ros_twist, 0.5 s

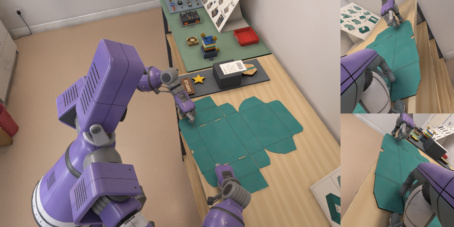R 459 -166 860, 5 17 -99, 25 95 17, 22, tips 16 21 106, 17 73 108, 6 43 74, -10 40 66. L 457 170 861, 5 -17 -98, -26 95 -18, 22, tips 16 -21 106, 17 -73 107, 6 -43 74, -10 -40 66. Base. Camera 200 -595 1898, 15 62 -77, 93 -34 -10

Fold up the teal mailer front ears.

right_twist: {linear: {x: 0.000, y: 0.011, z: -0.001}, angular: {x: 0.00, y: 0.00, z: 0.00}}
right_gripper: {position: 0.022}
right_thumb: {thumb_x: 0.000, thumb_y: 0.000, thumb_z: 0.000}
right_index: {index_x: 0.000, index_y: 0.000, index_z: 0.000}
right_middle: {middle_x: 0.000, middle_y: 0.000, middle_z: 0.000}
right_ring: {ring_x: 0.000, ring_y: 0.000, ring_z: 0.000}
left_twist: {linear: {x: 0.001, y: -0.021, z: -0.001}, angular: {x: 0.00, y: 0.00, z: 0.00}}
left_gripper: {position: 0.022}
left_thumb: {thumb_x: 0.002, thumb_y: -0.002, thumb_z: 0.000}
left_index: {index_x: 0.000, index_y: 0.000, index_z: 0.000}
left_middle: {middle_x: 0.000, middle_y: 0.000, middle_z: 0.000}
left_ring: {ring_x: 0.000, ring_y: 0.000, ring_z: 0.000}
cmd_vel: {linear: {x: 0.000, y: 0.000}, angular: {z: 0.000}}
